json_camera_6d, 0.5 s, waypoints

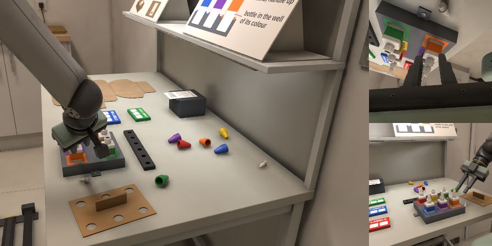R -258 54 793, -29 45 84, -71 49 -51, 26. Base. Camera 465, 5 -92 -39
{"arm": {"position": [-0.258, 0.054, 0.793], "rotation": [0.641, 0.747, -0.176, -0.710, 0.490, -0.506], "gripper": 0.026}, "base": [0.000, 0.000, 0.000]}

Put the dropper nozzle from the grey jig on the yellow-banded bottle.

{"arm": {"position": [-0.244, 0.086, 0.784], "rotation": [0.922, 0.254, -0.292, -0.376, 0.411, -0.831], "gripper": 0.026}, "base": [0.000, 0.000, 0.000]}
